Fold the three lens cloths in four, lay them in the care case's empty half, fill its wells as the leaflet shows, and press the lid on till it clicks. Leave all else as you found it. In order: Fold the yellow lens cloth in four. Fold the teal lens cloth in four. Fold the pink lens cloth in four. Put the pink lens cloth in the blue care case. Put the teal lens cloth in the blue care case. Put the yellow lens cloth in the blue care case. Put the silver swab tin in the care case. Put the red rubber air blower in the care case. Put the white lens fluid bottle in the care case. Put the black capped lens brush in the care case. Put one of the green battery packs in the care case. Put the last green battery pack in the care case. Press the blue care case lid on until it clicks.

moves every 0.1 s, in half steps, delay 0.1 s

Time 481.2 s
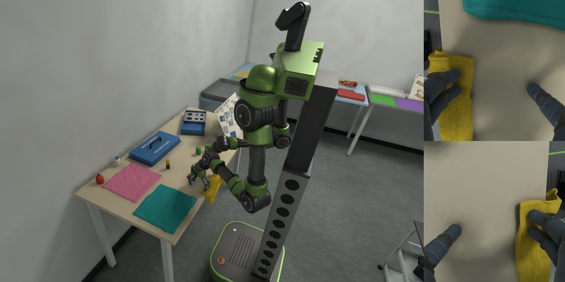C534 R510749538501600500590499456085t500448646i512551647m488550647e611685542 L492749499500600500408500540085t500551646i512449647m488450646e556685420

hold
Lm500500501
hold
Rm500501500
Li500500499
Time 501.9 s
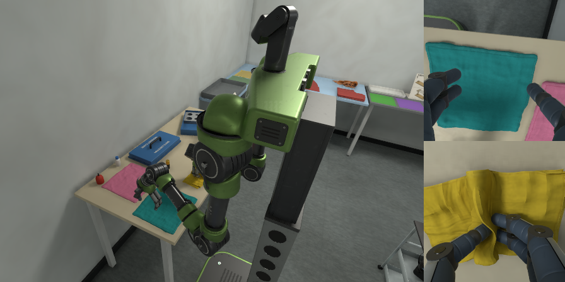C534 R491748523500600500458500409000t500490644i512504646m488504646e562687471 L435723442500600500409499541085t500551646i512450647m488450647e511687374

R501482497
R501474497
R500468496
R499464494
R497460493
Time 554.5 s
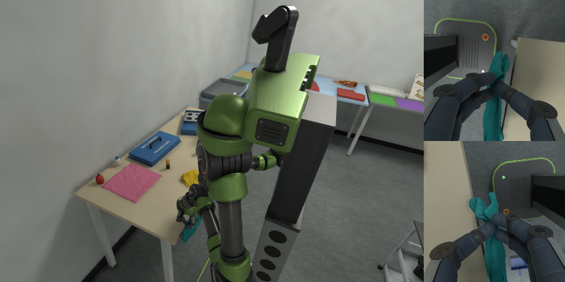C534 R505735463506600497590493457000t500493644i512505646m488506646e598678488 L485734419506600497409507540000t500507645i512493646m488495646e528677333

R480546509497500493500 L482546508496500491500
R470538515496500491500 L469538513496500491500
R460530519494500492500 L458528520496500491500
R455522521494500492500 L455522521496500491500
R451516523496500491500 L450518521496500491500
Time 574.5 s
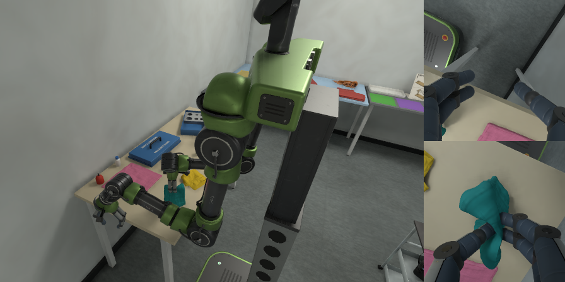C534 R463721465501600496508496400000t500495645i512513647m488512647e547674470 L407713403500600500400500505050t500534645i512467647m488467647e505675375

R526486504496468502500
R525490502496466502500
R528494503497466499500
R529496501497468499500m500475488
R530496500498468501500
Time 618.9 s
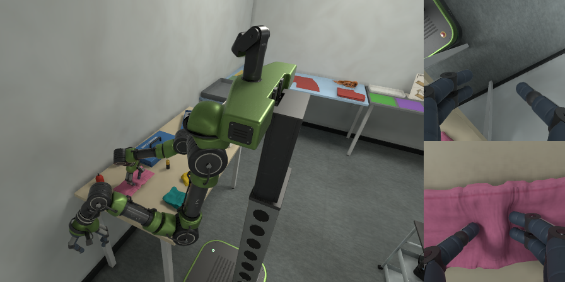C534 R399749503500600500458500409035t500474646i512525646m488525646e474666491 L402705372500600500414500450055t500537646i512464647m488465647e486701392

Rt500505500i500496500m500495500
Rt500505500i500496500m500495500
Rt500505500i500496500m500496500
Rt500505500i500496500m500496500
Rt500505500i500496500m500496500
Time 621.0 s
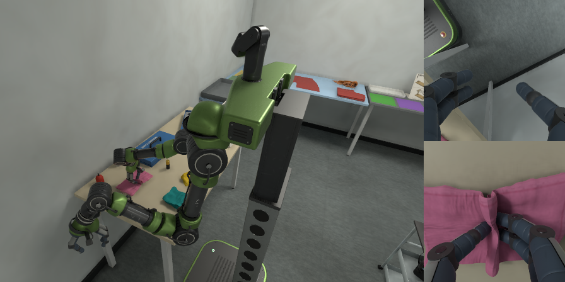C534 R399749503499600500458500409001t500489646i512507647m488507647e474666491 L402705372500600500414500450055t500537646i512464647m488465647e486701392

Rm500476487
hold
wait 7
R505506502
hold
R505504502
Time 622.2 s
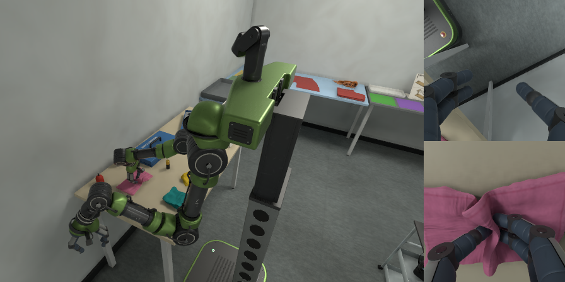C534 R399749503499600500458500409000t500490645i512506646m488507646e474666491 L402705372500600500414500450055t500537646i512464647m488465647e486701392

hold
hold
hold
Rt500528483
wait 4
R506502499 L503496501
R506494499e496482500 L503488501e498490501
R507482501e494468501 L503474501e498476501
R505464502e494452501 L503460501e498460501
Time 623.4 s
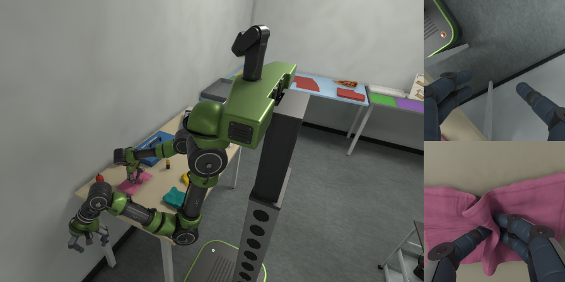C534 R399748503500600500458500409000t500490645i512506646m488506646e474664491 L402704372500600500414500450055t500537646i512464647m488465647e486699392

R504448500e497448499 L503448501e497452499
R504436500e502450499 L503436501e493446499
R504432500e502450499 L503432501e491444499
R504438500e498446501 L503438501e493446499
R504442500e496442500 L503444501e497448499
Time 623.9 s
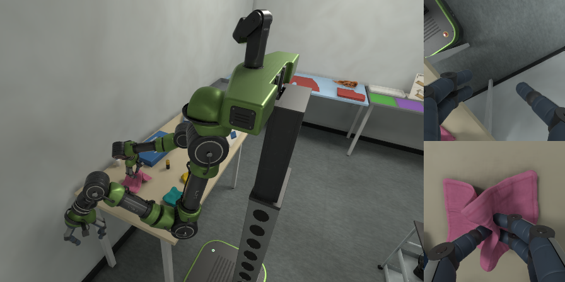C534 R399735503500600500458500409000t500490645i512506646m488506646e475654491 L402691372500600500414500450055t500537646i512464647m488465647e485688392

R505446502e496440500 L503448501e500448500
R503442501e496442500 L503444501e498446501
R503446503e494440501 L504446500e500448500
R504446500e494440501 L504446500e498448501
R504444500e496442500 L504446500e498448501
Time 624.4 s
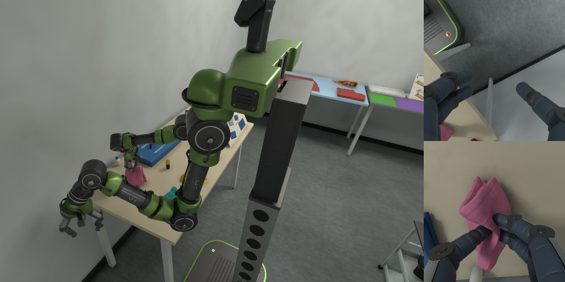C534 R399724503500600500458500409000t500490645i512506646m488506646e475643491 L402679372500600500414500450055t500537646i512464647m488465647e485676392

R504444500e496442500 L503446501e498448501
R504444500e496442500 L503446501e498448501
R505446502e494440501 L503446501e498448501
R503446503e494440501 L503446501e498446501
R503446503e494440501 L503446503e498448501
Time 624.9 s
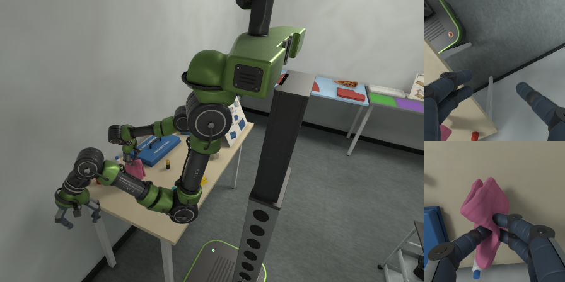C534 R399711503500600500458500409000t500490645i512506646m488506646e475631491 L402666372500600500414500450055t500537646i512464647m488465647e485664392

R503450501e491438499 L503452503e501448502
R504462500e487434499 L503462501e507452501
R504476500e488450498 L504476500e505468502
hold
L503494501
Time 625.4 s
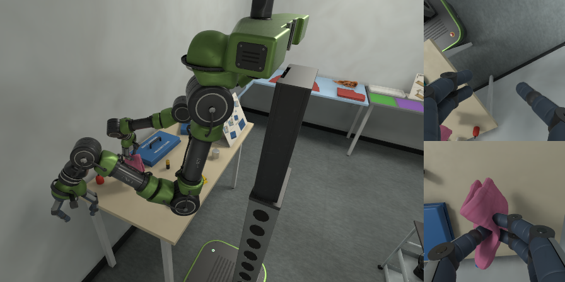C534 R399705503500600500458500409000t500490645i512506646m488506646e474620491 L402661372500600500414500450055t500537646i512464647m488465647e486656392

hold
hold
hold
hold
hold
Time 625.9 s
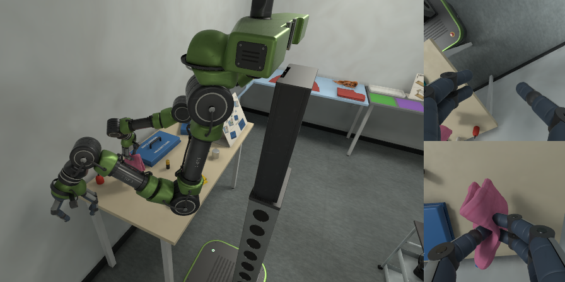C534 R399705503500600500458500409000t500490645i512506646m488506646e474621491 L402660373500600500414500450055t500537646i512464647m488465647e486656392

hold
hold
hold
hold
hold
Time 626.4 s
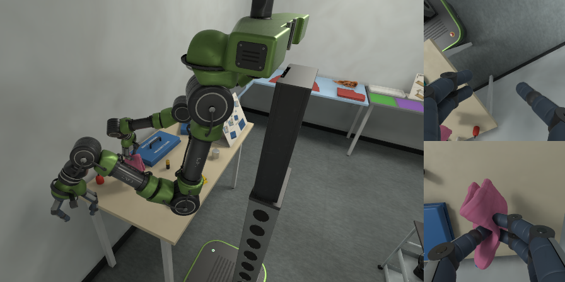C534 R399705503500600500458500409000t500490645i512506646m488506646e474621491 L402660372500600500414500450055t500537646i512464647m488465647e486656392

hold
hold
hold
hold
hold
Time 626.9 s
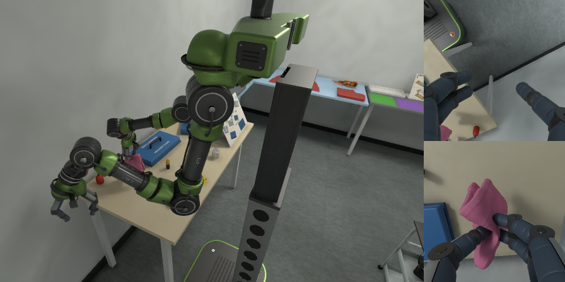C534 R399705503500600500458500409000t500490645i512506646m488506646e474621491 L402660372500600500414500450055t500537646i512464647m488465647e486656392

hold
hold
hold
hold
hold
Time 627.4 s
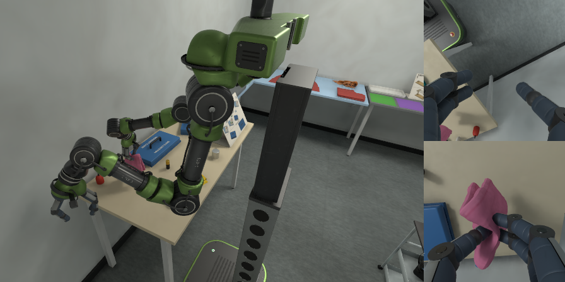C534 R399705503500600500458500409000t500490645i512506646m488506646e474621491 L402660372500600500414500450055t500537646i512464647m488465647e486656392

hold
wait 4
R511496506500498500500
R518494512
R528494521500496500500
R537492526500496500500
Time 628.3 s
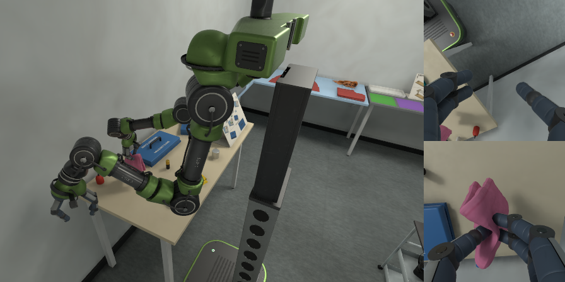C534 R401704505500600500459500409000t500490645i512506646m488506646e478625492 L402660372500600500414500450055t500537646i512464647m488465647e486656392

R546492532500494500500
R555490537500492500500
R564490542500492500500
R569490545502490499500
R569490545502490499500
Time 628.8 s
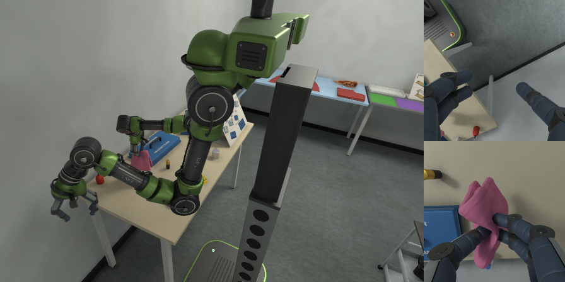C534 R411703512500600500464500407000t500490645i512506646m488506646e493639495 L402660373500600500414500450055t500537646i512464647m488465647e486656392

R572492546500490500500
R572492546500490500500
R573494545500490500500
R573496543500490500500
R574498540499490498500
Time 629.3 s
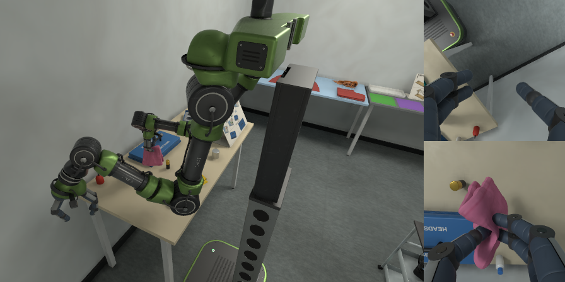C534 R428701523500600500472500404000t500490645i512506646m488506646e509649498 L402660373500600500414500450055t500537646i512464647m488465647e486656392

R574498540501488497500
R576498540502488499500
R575500538500488500500
R577500537500490500500
R576500535500488500500
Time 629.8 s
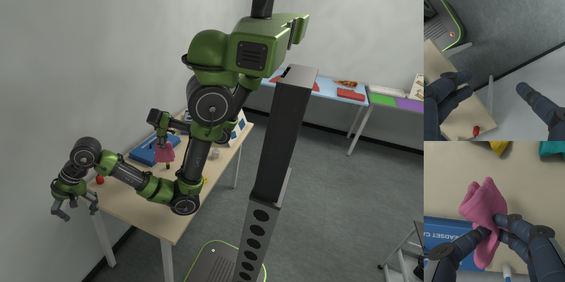C534 R442701530500600500480500402000t500490645i512506646m488506646e525654499 L402660373500600500414500450055t500537646i512464647m488465647e486656392

R576502535500488500500
R578502534500488500500
R577502532502488499500
R579504532502488499500
R578504530500488500500
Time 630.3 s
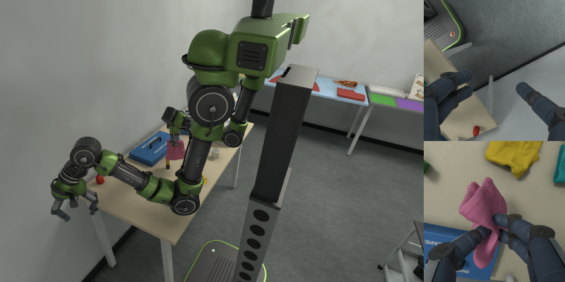C534 R460702539500600500489500401000t500491645i512506646m488506646e541657497 L402660373500600500414500450055t500537646i512464647m488465647e486656392

R576506526500488500500
R571504524500490500500
R561506522502490499500
R551504517502492499500
R540504513502494499500
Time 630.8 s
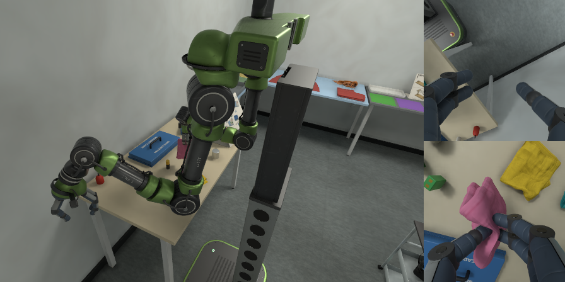C534 R474703544500600500497500400000t500491644i512506646m488506646e553657493 L402660373500600500414500450055t500537646i512464647m488465647e486656392

R530502509500496500500
R519502505
hold
hold
hold
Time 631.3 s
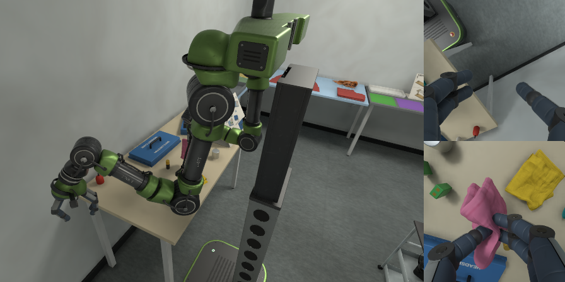C534 R478703545501600500499500400000t500491644i512506646m488506646e556657491 L402660373500600500414500450055t500537646i512464647m488465647e486656392

hold
hold
hold
R502500499
hold
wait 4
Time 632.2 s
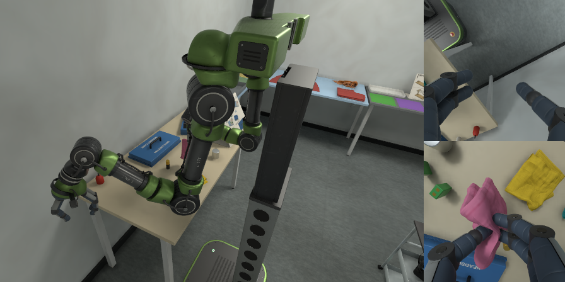C534 R478704545501600500499500400000t500491644i512506646m488506646e556657491 L402660373500600500414500450055t500537646i512464647m488465647e486656392

B501498500
B505492500
B510482500
B515471500
B520462500
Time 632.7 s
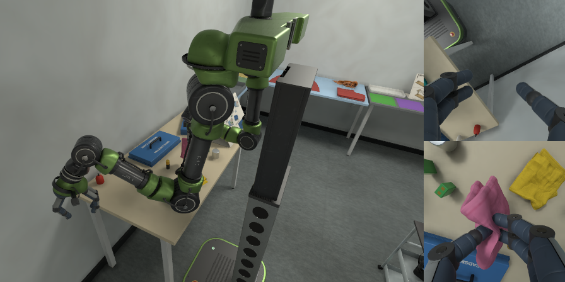C534 R478703552501600501499501400000t500491644i512506646m488506646e555657500 L401660379500600501414500450055t500537646i512464647m488465647e485656400

B525454500
B528449500
B529445499
B530443499
B531443500
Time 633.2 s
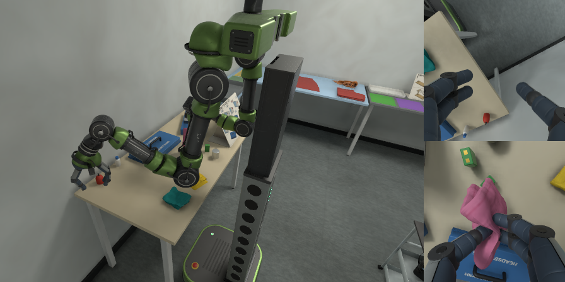C534 R476704585501600500499500400000t500491644i512506646m488506646e553657532 L399660413500600500413500450055t500537646i512464647m488465647e483656432

B530445500
B528448500
B525453500
B522460500
B517468500
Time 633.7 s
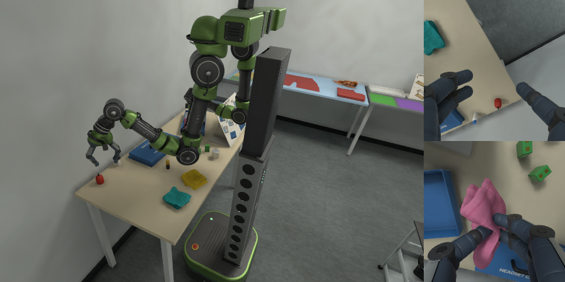C534 R474704617501600500499500400000t500491644i512506646m488506646e552657562 L397660445500600500414500450055t500537646i512464647m488465647e481656463

B512477500
B507488500
hold
hold
hold
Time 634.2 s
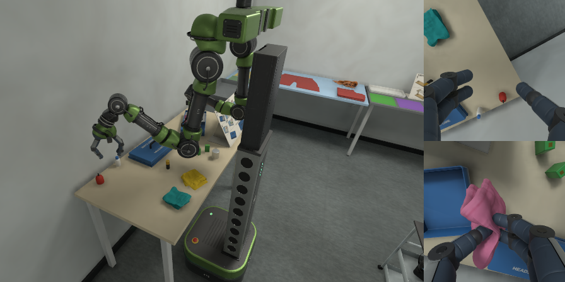C534 R473704623501600500499500400000t500491644i512506646m488506646e551657569 L397660451500600500414500450055t500537646i512464647m488465647e481656470

hold
hold
hold
hold
hold
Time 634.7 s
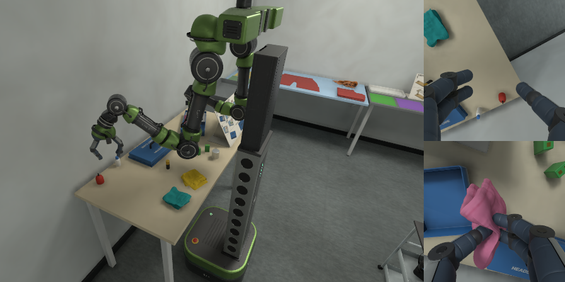C534 R473704624501600500499500400000t500491644i512506646m488506646e551657569 L397660451500600500414500450055t500537646i512464647m488465647e480656470

hold
hold
hold
hold
hold
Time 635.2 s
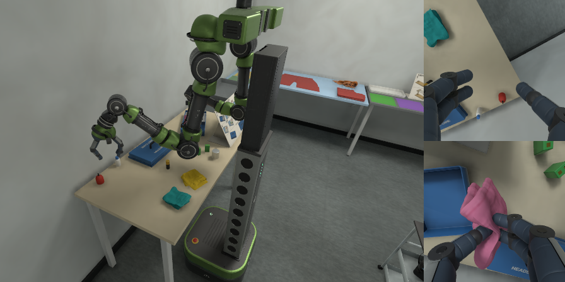C534 R473704623501600500499500400000t500491644i512506646m488506646e551657569 L397660451500600500414500450055t500537646i512464647m488465647e481656470

hold
hold
hold
hold
hold
hold
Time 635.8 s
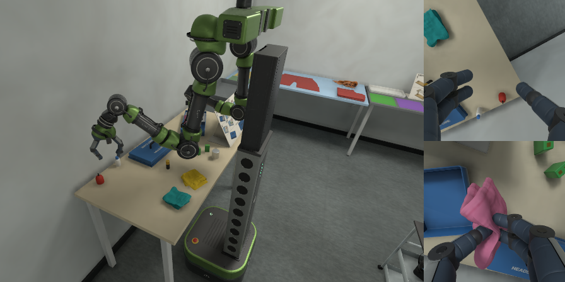C534 R473704623501600500499500400000t500491644i512506646m488506646e551657569 L397660451500600500414500450055t500537646i512464647m488465647e481656470

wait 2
R502504499
R502508499
R503514501498500501500
R503520501
R502526504
R500530504498500501500
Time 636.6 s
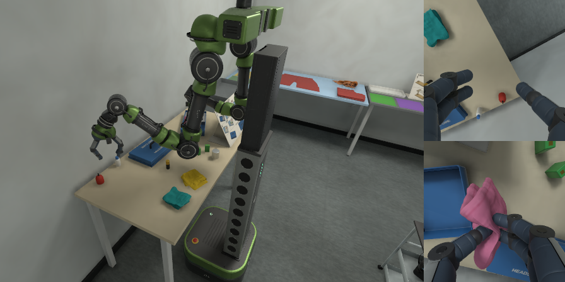C534 R473707623500600499499499400000t500491644i512506646m488506646e551657569 L397660451500600500414500450055t500537646i512464647m488465647e481656470

R501534506496500502500
R499538507494500501500
R499540509494500501500
R498538512494500501500
R500536515494500501500
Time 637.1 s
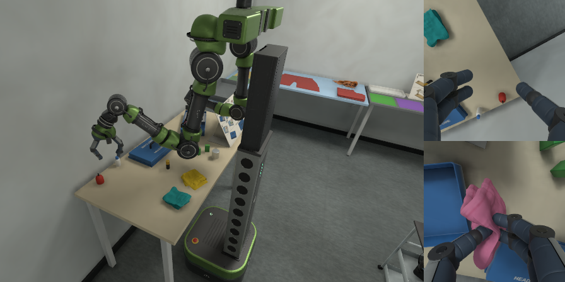C534 R473715625500600495499495400000t500491644i512506646m488506646e549657570 L397660451500600500414500450055t500537646i512464647m488465647e480656470

R502536519494500501500
R503534523494500501500
R503530527492500501500
R502526530492500501500
R503526532492500501500
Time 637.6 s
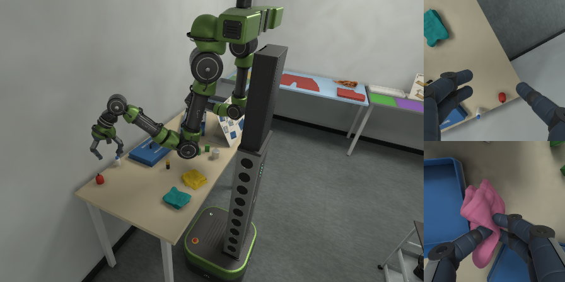C534 R473723630500599489499489401000t500491644i512506646m488506646e545657572 L397660451500600500414500450055t500537646i512464647m488465647e481656470

R502522536494500501500
R503520538494500501500
R504516540494500501500
R503514538492500501500
R504514540494500501500
